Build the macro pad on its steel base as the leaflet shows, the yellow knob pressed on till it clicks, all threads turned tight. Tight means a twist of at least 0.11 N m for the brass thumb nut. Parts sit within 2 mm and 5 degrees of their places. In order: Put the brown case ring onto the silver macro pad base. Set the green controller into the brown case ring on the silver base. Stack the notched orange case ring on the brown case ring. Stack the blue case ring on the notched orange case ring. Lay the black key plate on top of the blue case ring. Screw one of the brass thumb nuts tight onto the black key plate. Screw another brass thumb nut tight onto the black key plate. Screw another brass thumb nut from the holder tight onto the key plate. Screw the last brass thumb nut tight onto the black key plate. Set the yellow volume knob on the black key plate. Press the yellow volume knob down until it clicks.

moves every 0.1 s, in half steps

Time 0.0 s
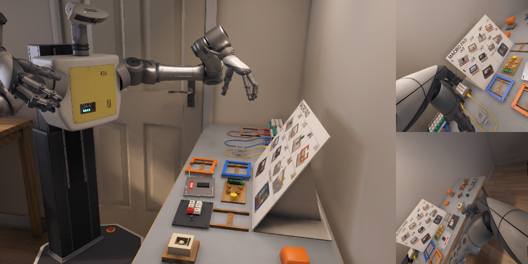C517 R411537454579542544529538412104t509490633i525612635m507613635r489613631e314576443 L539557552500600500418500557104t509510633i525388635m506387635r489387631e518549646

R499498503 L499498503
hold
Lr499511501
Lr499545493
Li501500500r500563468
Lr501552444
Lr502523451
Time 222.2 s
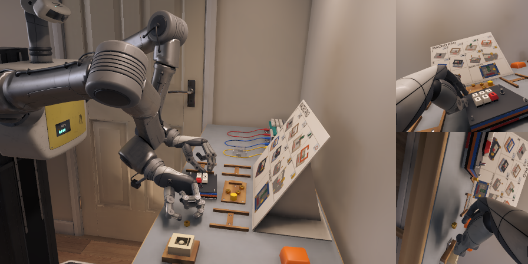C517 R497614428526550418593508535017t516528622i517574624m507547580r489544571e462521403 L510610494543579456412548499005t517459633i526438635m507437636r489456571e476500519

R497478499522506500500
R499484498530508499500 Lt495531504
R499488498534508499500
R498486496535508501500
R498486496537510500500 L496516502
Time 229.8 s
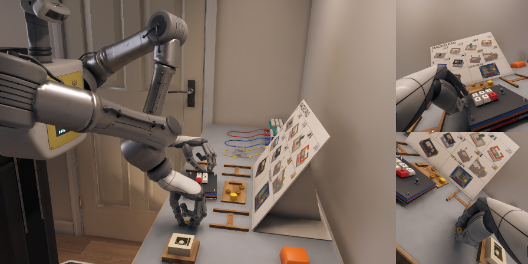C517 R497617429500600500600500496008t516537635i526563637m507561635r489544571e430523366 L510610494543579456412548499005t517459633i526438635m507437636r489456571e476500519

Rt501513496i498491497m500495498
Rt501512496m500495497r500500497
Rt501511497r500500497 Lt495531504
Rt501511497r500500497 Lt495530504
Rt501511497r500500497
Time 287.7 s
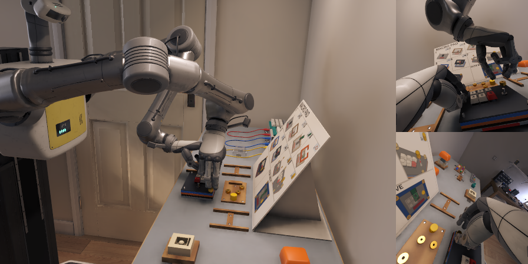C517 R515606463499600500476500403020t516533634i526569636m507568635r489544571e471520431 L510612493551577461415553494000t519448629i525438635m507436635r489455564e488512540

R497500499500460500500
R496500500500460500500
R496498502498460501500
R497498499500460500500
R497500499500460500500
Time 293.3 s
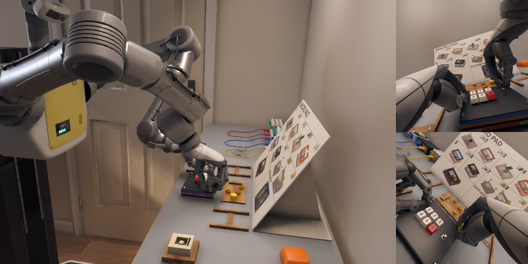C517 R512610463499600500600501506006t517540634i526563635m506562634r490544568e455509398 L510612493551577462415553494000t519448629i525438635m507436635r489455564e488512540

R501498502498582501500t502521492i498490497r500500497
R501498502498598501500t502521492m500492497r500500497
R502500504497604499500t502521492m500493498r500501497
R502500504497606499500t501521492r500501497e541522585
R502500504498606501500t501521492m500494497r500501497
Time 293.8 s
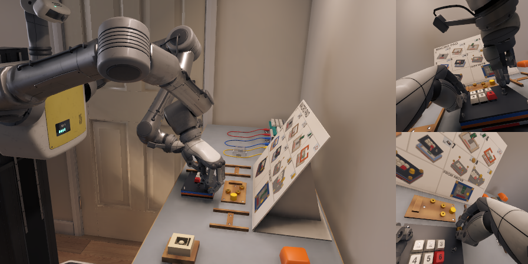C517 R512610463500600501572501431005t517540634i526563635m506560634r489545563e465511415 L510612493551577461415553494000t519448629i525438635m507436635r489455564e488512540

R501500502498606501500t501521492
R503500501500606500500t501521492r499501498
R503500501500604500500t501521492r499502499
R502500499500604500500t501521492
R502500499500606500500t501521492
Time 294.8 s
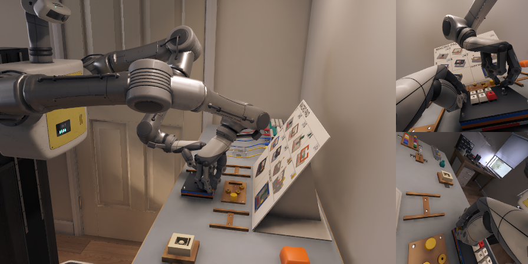C517 R513610464500600500415500447006t517540634i525563635m506560634r489547560e473532430 L510612493551577461415553494000t519448629i525438635m507436635r489455564e488512540

R499500498502536499500t500511497i499494498m500497499
R497500499500488500500t500500501i500499500m500499500
R497500499500442500500t500499500i500501500m500501500e500472522
R498500501500406500500
R498500501500388500500t500500499i500501500m500502500
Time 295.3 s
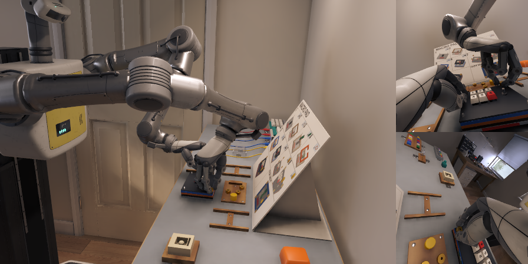C517 R513610464501600500428501431009t516538634i526565636m506561634r489547560e473529431 L510612493551577461415553494000t519448629i525438635m507436635r489455564e488512540

R497500499500382500500i500501499m500502500
R497500499500382500500t500497500i500503500m500504500
R497500499500382500500
R497500497498382501500i500501500
R497500497498382501500t500497500i500499500m500499500
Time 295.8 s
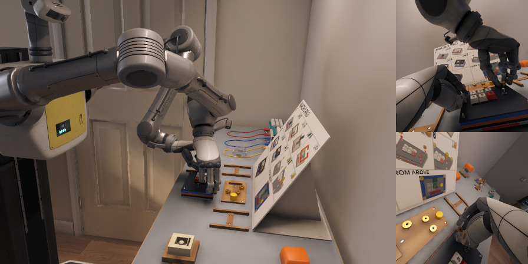C517 R513610464500600500524500403014t516536634i526568635m506566634r489547560e469515426 L510612493551577461415553494000t519448629i525438635m507436635r489455564e488512540

R497500497500384500500m500499500e470456441
R498500496502384499500
R498500496500382500500t500501501i500497500m501499501r501496511
R498500496500382500500t500502501i500495500m501497501
R498502496502396499500t500503501i500495500m500496501e459492420
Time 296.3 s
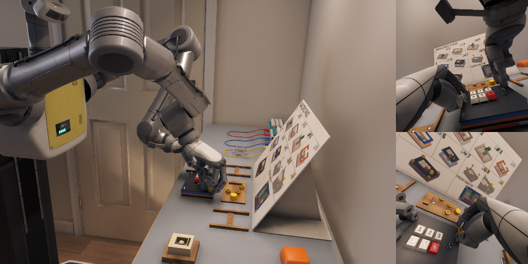C517 R512610463499600499596500472012t516537634i526565636m507564635r489543569e460506408 L510612493551577461415553494000t519448629i525438635m507436635r489455564e488512540

R498502496503416501500t501504500i500494500m500501500
R499502498503458501500t500503499i499497499m500498499
R500502500502510499500t501511496i498492497m500494497r500501498
R501502502502560499500t502518493i497488495m499489495r500500497
R501502502502596499500t502520492i497487495r500500497
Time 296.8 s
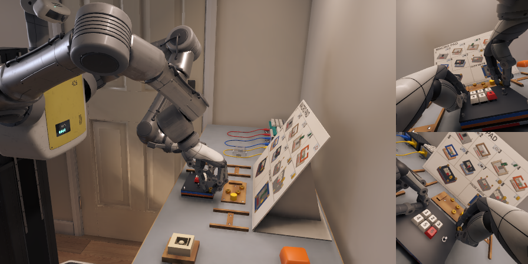C517 R512610463500600500600500492006t517540634i526563636m507561635r489544569e457506403 L510612493551577462415553494000t519448629i525438635m507436635r489455564e488512540

R501502502500614500500t502520492i497487495m499491496r500500497e546514587
R502500504500620500500t502520492r500500497
R502500504498622501500t501520492m500493497r500500497
R503500501498622501500t501521492m500495498r500500497
R503500501500622500500t501520492m500493497r500501497
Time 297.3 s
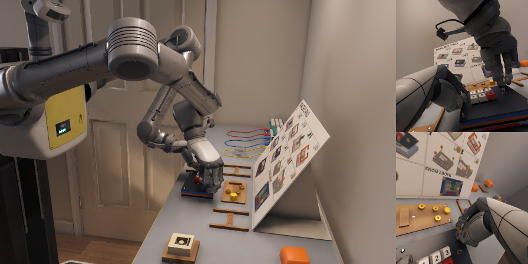C517 R512610463500600500546501411005t517539634i526563636m506559634r490543564e467512423 L510612493551577461415553494000t519448629i525438635m507436635r489455564e488512540

R503502501500624500500t501521492r500501497
R502502499500622500500t501521492
R500502500501622502500t501521492i498489496r500501498
R500500500501622502500t501521492
R500502500501622502500t501520492m500490495r499502499e510562504
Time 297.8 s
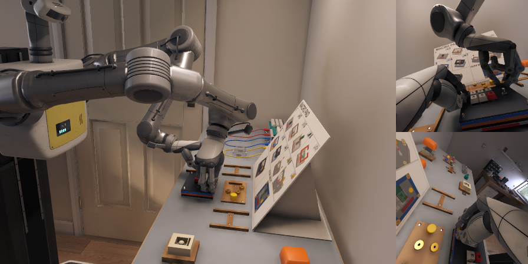C517 R513610464500600501445501416005t517540634i526560635m506561635r489545561e473527431 L510612493551577461415553494000t519448629i525438635m507436635r489455564e488512540

R498502501500608500500t500520492
R498500501500586500500t500520492i497492497
R498500501500556500500t500520492m500488495
R498502501503528501500t500520492
Rt500520492
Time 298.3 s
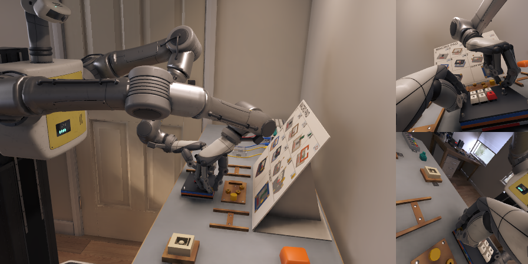C517 R513610463500600500406500465005t517540634i525560635m506562635r489547560e473535428 L510612493551577461415553494000t519448629i525438635m507436635r489455564e488512540

Rt500520492
Rt500521492
R498500501500500500500t500521492
Rt500521492
Rt500521492
Rt500521492
R498500501500500500500t499521492
Rt499521492
Rt499521492
Rt499521492
R498500501500496500500t499515495i499495498m500491496
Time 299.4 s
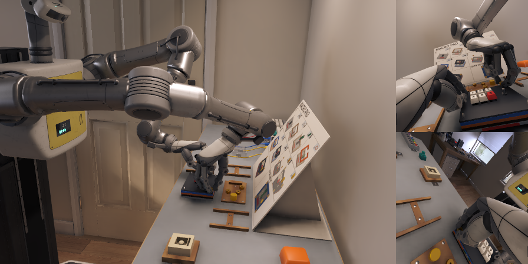C517 R513610463500600500406500465006t517539634i525560635m507562635r489547560e473535428 L510612493551577461415553494000t519448629i525438635m507436635r489455564e488512540

R499500503500478500500t500504499i500498500m500497499
R498502505499450498500t500499500i500501500m500501500
R498502505499418498500
R497502503500394500500i499500499m500501500
R496500502500384500500t500500499i499500500m500503501
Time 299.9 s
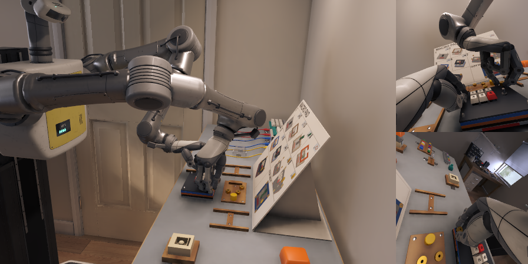C517 R513610464500600500436500423009t516538634i526564636m506562635r489547560e473528431 L510612493551577461415553494000t519448629i525438635m507436635r489455564e488512540

R497500499500380500500t499497500i499501499m500505501
R497500499500380500500t499496500m500505501
R497500499500380500500m500505501e480442471
R497500499500380500500m500501500
R497500499500380500500
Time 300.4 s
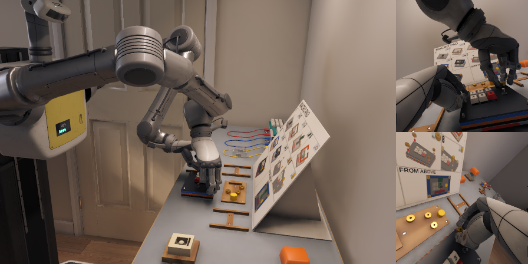C517 R513610464500600501535501406015t516535633i525565635m506568636r489547560e468513425 L510612493551577461415553494000t519448629i525438635m507436635r489455564e488512540

R498500496500380500500t500497501
R498500496500380500500t500499501i501502501m500497500r501497511
R498500496500380500500t500502501m500494500e458482411
R498500496502386499500t500503501
R498502496501406497500t501504501m500494500e463496431
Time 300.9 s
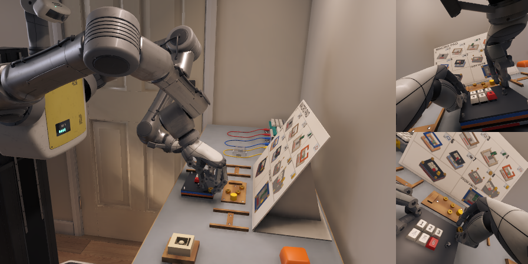C517 R512610463499600499598501482012t516537634i526567636m506563636r489544571e459507405 L510612493551577461415553494000t519448629i525438635m507436635r489455564e488512540

R498502496501438497500t501504500m500500499
R499502498502490499500t500504498i499496499m500497498
R500502500502538499500t501511496i499493498m500493496r500500497
R502502504502580499500t501517493i498490496m500490495
R502502504500606500500t501518493r500500497e544512582
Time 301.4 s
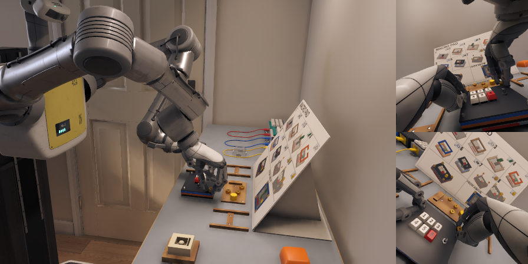C517 R512610463499600500598501481006t517540634i526564635m507560634r490544569e458507404 L510612493551577462415553494000t519448629i525438635m507436635r489455564e488512540

R502502504500618500500t501518493i498491497m500493497r500500497
R502500504498620501500t501518494i499492498r500500497
R502500504498622501500t501518494m499494498r500500497
R504500505498622501500t501519493i498491497m499497499r500501497
R505500502497622499500t501518493r500501497
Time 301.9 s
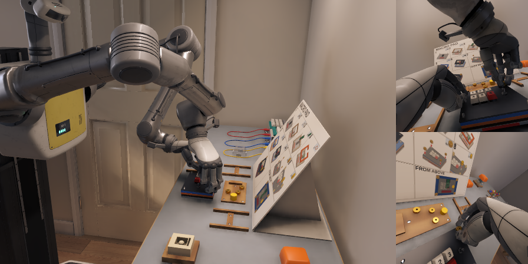C517 R512610464499600501534501406005t517540634i526564635m506558634r490544564e468515424 L510612493551577461415553494000t519448629i525438635m507436635r489455564e488512540

R504502500497620499500t501518493r500501497
R504502498500620500500t501518493m500495497e521560535
R504502498500622500500t501518493r499501498
R501500497500622500500t501518493
R501500497500616500500t501517493m500493497r500501499
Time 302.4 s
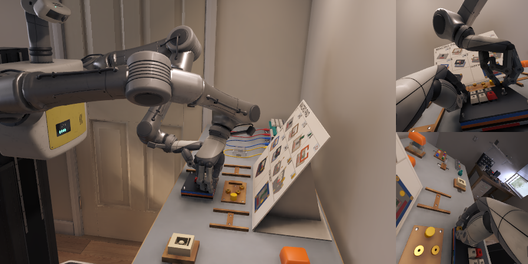C517 R513610464500600500435500424005t517540634i526564635m506559634r489546561e473529431 L510612493551577461415553494000t519448629i525438635m507436635r489455564e488512540

R500500496500594500500t501517493m500495498
R500500496500564500500t500512496i499494498m500496499
R500500496502514499500t500504499i500498500m500499500
R499500498502468499500t500501500i500501500m500501500r499500500
R499500498500426500500t500500499m500501500
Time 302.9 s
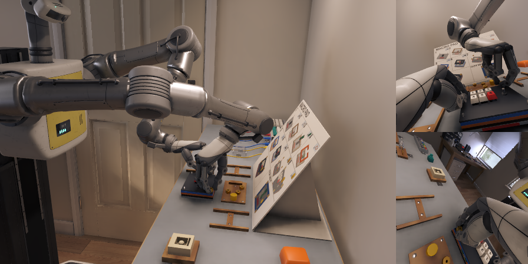C517 R513610464501600500413501451007t517539634i526565635m506559634r489546560e473534429 L510612493551577461415553494000t519448629i525438635m507436635r489455564e488512540

R499500498500402500500t500500499i500501500m500502500
R497500499500392500500t500499500i500501500m500502500e493446509
R497500497500390500500t500498500i500503500m500504500
R498500496498390501500
R499500498500390500500i500501500
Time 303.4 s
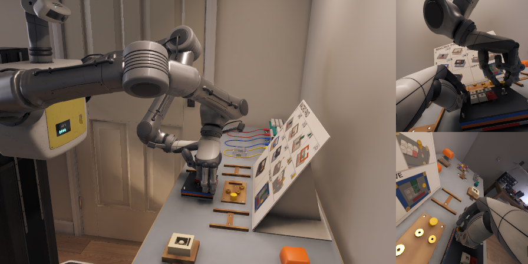C517 R513610464500600501486501401013t516537633i526568635m506563634r488546560e471521429 L510612493551577461415553494000t519448629i525438635m507436635r489455564e488512540

R497500499500390500500t500498501i500499500
R495500498500392500500t499496501i499498500m501501501r501497511
R497500497500390500500i499495500m501502501e472458447
R497500499500396500500
R497500499500414500500t500498501i500495500
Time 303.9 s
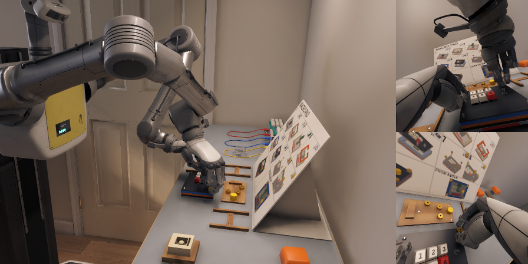C517 R512610463499600500574500433014t516535634i525565636m507566635r489543571e465509417 L510612493551577461415553494000t519448629i525438635m507436635r489455564e488512540

R497500499502444499500t500499500i500499500
R499502498502492499500t500507498i499496498m500496498r500500499
R500502500502538499500t501515495i498492497m500493497r500500497
R501500502500576500500t502518494i498490496m499491496r500500497
R501500502500600500500t501512496i499492497m499496498r500500497
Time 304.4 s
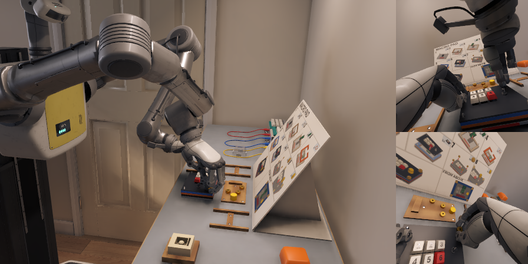C517 R512610463500600501572501431008t517539633i525563635m507562633r489543569e465510417 L510612493551577461415553494000t519448629i525438635m507436635r489455564e488512540

R501500502500610500500t501514495i499492497m500496498r500500497
R501500502500612500500t501515495m500496499r500500497
R500500500498610501500t501515495i498492498m500495499r500501497e525548550
R500500500499610503500t501514495m500493497r500501497
R502500499500610500500t501515495i498492497m500494497r500501497
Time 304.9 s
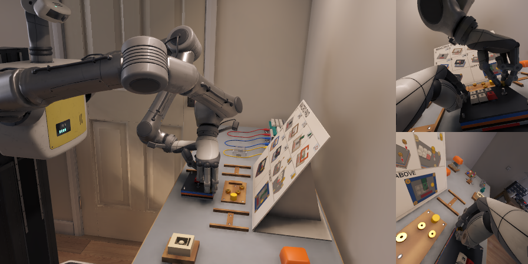C517 R513610464500600500483500401007t517539633i526562635m507562634r489544564e471521430 L510612493551577461415553494000t519448629i525438635m507436635r489455564e488512539

R500502500500610500500t501514495r500501497
R499502498500610500500t500514495m499492496
R499500498502604499500t501515495m499493497r500501499
R499500498502586499500t500514495r500502499
R498500501502562499500t501515495m500492498
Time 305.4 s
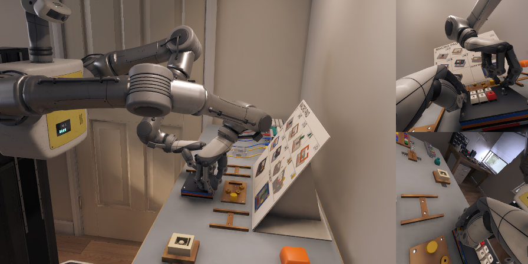C517 R513610463500600500412500453006t517539633i526561634m506562634r489546561e473534429 L510612493551577461415553494000t519448629i525438635m507436635r489455564e488512540

R498500501500532500500t501516494m500493497
Rt501516495i498492498
R498500501502500499500t501516495
R498500501502500499500t501516495
Rt501516494
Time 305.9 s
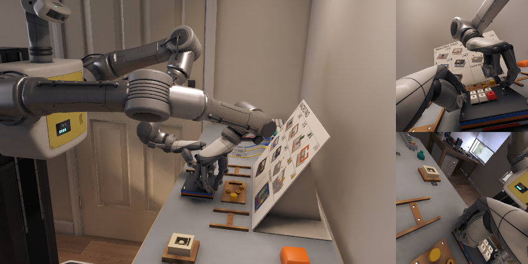C517 R513610463500600500406500467006t517539633i526561635m506562634r489547560e473536427 L510612493551577461415553494000t519448629i525438635m507436635r489455564e488512540

Rt500511496i498495498m500495498
Rt500503499i499499499m500498499
Rt500499500i500501500m500501500
hold
Ri500501500m500501500
Rt500499500i500501500m500501500
Rt500497500i500503500m500503500
Rt499497500i500503500m500503500
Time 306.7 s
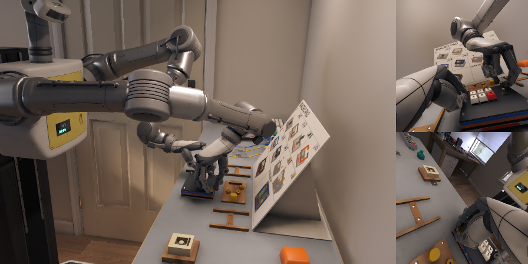C517 R513610464500600500406500466013t516536634i527565635m506565634r489547560e473536427 L510612493551577461415553494000t519448629i525438635m507436635r489455564e488512540

Ri500503500m500502500
Ri500502500r500499502
R500500500500496500500t500499500i500502500m500501500r500498505
R498500501500480500500i499502500m500502501r500499506
R498500501500460500500r500499506
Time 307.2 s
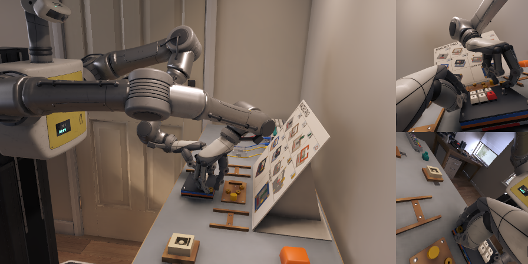C517 R513610464500600500409500458018t516534634i526568635m506567635r489545566e473536428 L510612493551577461415553494000t519448629i525438635m507436635r489455564e488512540

R496498502500438500500m501501501r500499505
R496500500500422500500m501501501
R497498499500414500500m501502501r500499502e497458514
R497498499500416500500
R497500499500430500500t500499501
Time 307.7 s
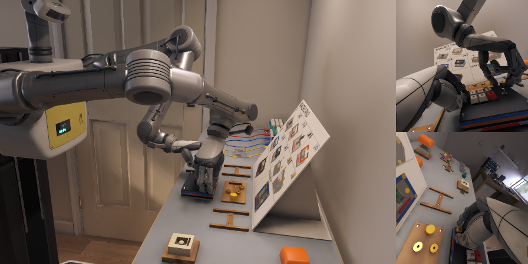C517 R513610464500600501456501410019t516533634i526569635m507568635r489544570e473526430 L510612493551577461415553494000t519448629i525438635m507436635r489455564e488512540

R497500499499446498500t500500501i500498500m500499500r500500501
R497500499500462500500t500502500i500499500
R497502499498472501500t501509498i499495499m499494498r500500499
R500504500500484500500t500501500i500499500m500499500r500500501
R500502500r500500501
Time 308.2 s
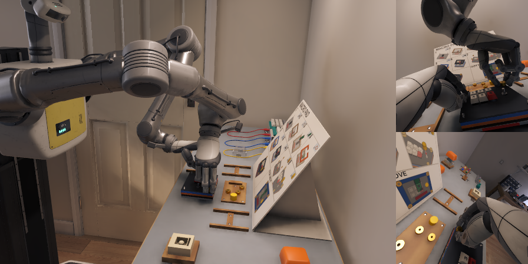C517 R512610464500600501483501402012t516538633i525566635m507565635r489544571e471522429 L510612493551577461415553494000t519448629i525438635m507436635r489455564e488512540

R499502498500500500500t499496501
Ri500499500m500499500
Ri500496500m500495500
Rt500498500i500495500
Ri500495500m500495500
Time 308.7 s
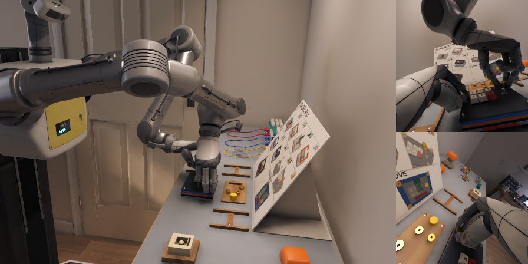C517 R512610463500600500483500402011t516536634i526563636m507561635r489544571e471522429 L510612493551577461415553494000t519448629i525438635m507436635r489455564e488512540

Ri500501500m500495500
Rt500505499i499496499m500498499
Rt501516495i498491496m499493496r500500497
Rt503526490i497485494m499489493
R499502503500504500500t503527489i497485494m499487493r500500497
R500502500500516500500t502526489i497484493m499490495r500500497
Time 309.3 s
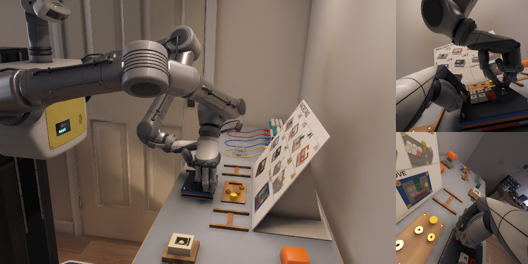C517 R512610464500600500481500402005t517539633i525563635m507557633r489544568e471522429 L510612493551577461415553494000t519448629i525438635m507436635r489455564e488512540

R502500499500530500500t502525489i497483493m499492496r500500497
R502500499500538500500t502525489r500500497
R500502500500538500500t502525489m500494497r500501497
R500500500500538500500t502525490i496483493r500501497
R499500498500538500500t501524490i496482493m500500501r500501497
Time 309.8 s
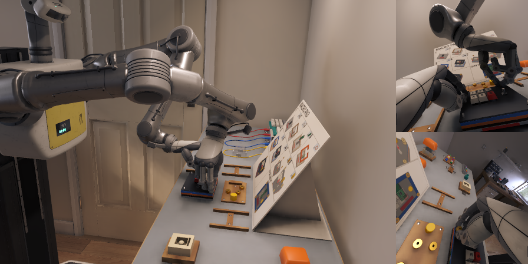C517 R512610464500600500452500412002t517540633i526563635m506552631r489545563e472526431 L510612493551577461415553494000t519448629i525438635m507436635r489455564e488512540

R499500498500540500500t501524490r500501497
R499502498500540500500t501524489
R499502498500538500500t501524489r500501499
R499502498500538500500t501524489r500501499
R499502498500538500500t501524490
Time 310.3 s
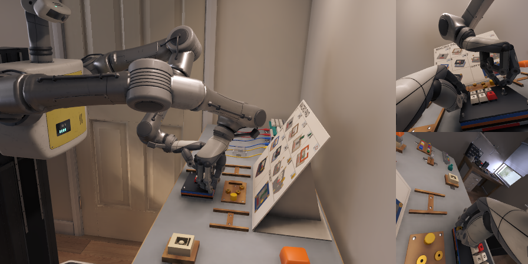C517 R513610464500600500426500432002t517541632i527563636m506554632r489546560e473531431 L510612493551577461415553494000t519448629i525438635m507436635r489455564e488512540

R499502498502538499500t501524490
R498502496502538499500t501523490i495481492
R498502496500540500500t500523490
R499500498500540500500t500524490
R499500498500536500500t500524489
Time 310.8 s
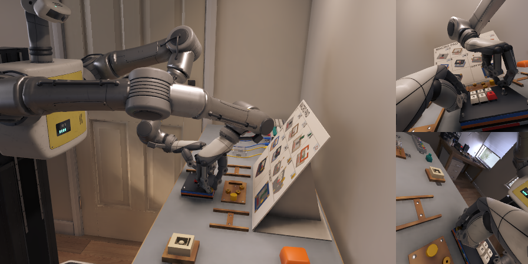C517 R513610464500600500408500460003t517540633i526563636m506555633r489546560e473535429 L510612493551577461415553494000t519448629i525438635m507436635r489455564e488512540

R498502496500522500500t500524490
Rt500524490
Rt500524490
Rt500525489
R499500498500500500500t500525489m500498499
Rt500525489
Rt500525489i496480491
Rt500525489
R499500498t499520492i497483493m500499500
Rt500508498i499493498m500499500
Rt500499500i501500500m500500499
Ri500501500m500501500
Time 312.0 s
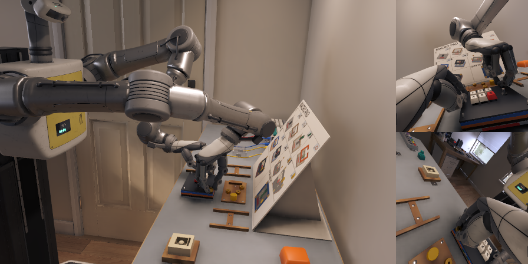C517 R513610464500600500406500465006t516538633i526565636m506555633r489546560e473537428 L510612493551577461415553494000t519448629i525438635m507436635r489455564e488512540

Rm500501500
Rt500500499i499501499m500501500
Rt500498499i500502499m500503500
Rt499495500i500505500m500509501r500499503
Rt499494501i500504500m501514502r500498506
Rt499497501i500501500m501513502r500497507
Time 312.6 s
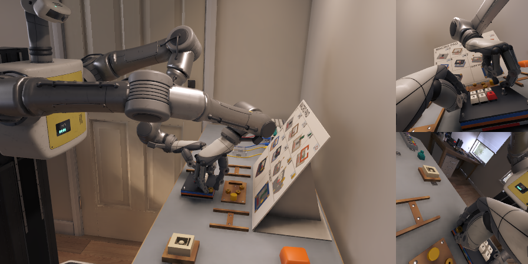C517 R513611464500600500406500465018t516533633i525570636m506565634r489545563e473537428 L510612493551577461415553494000t519448629i525438635m507436635r489455564e488512540

R500498500500498500500t500500501m501505502r500498507
R498498501502486499500r500499505
R497498499502470499500
R497500499500446500500r500500502
R497500499500428500500
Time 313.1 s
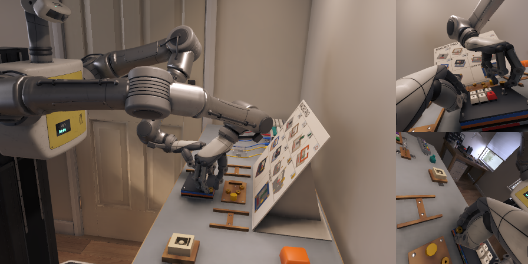C517 R513610464500600501415500447020t516533634i525569635m507569635r489543571e473534429 L510612493551577461415553494000t519448629i525438635m507436635r489455564e488512540

R498500501500424500500m500500501
R497500499500434500500i500499500m500499500
R497500499499450498500t500502500
R497502499497466499500t501509498i499496499m500497499r500501498
R499502498500480500500t501516495i499492498m499493497r500500497
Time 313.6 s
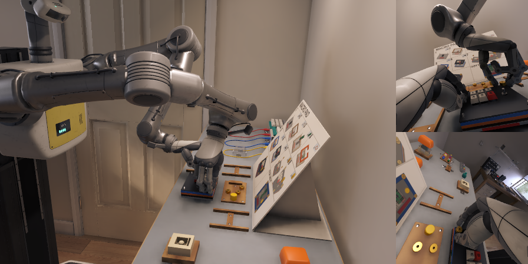C517 R512610464500600500453501412016t516535634i525567635m507567635r489543571e473527430 L510612493551577461415553494000t519448629i525438635m507436635r489455564e488512540

Rt501517495i499492498m499492497r500500497
Rt500507498i500496499m500498499r500500497
Rt500508498i499496499m500500501r500500497
Rt501517494i499491497m500496499r500500497
R499502498500502500500t502524490i498488495m500492496r500500497
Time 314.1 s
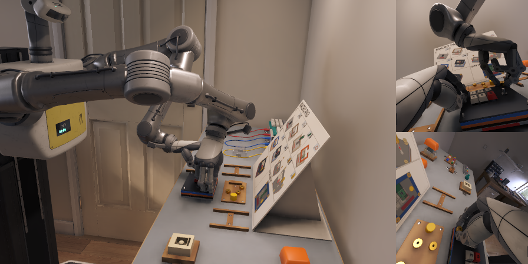C517 R513610464500600501456501410007t517539633i525565635m506561633r489543566e472527430 L510612493551577461415553494000t519448629i525438635m507436635r489455564e488512540

R499502498498514501500t502524489i498488495r500501497
R499500498498528501500t502525489i498486495m500492496r500501497
R499500498500536500500t502525489
R499500498500538500500t502525489i497486495m499493497r500501498
R500500496500538500500t502525490i496485495m499496499
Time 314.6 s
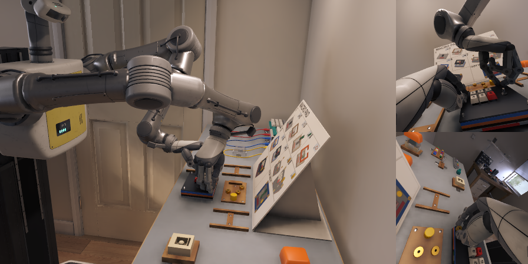C517 R513610464500600500438500421004t517541633i527564635m506556631r489545562e473530430 L510612493551577461415553494000t519448629i525438635m507436635r489455564e488512540

R500502496500538500500t502525489r500501499
R500502496500538500500t502525489i497484494m500500501r500502499
R498502496500538500500t502525489
R498502496500538500500t502525489
R498502496500538500500t502525489m500499500
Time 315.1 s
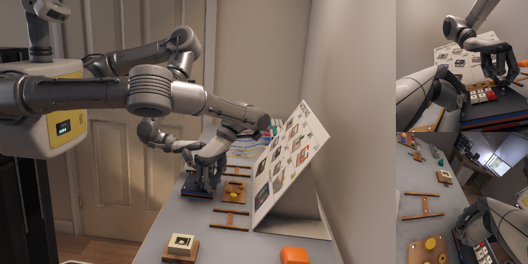C517 R513610464500600500417500445002t517541633i527564635m506556632r489547560e473534429 L510612493551577461415553494000t519448629i525438635m507436635r489455564e488512540

R498502496500538500500t502525489
R497502497500536500500t502524489m500498499
R497502497500524500500t502524489
Rt502525489i495485494
Rt502525489
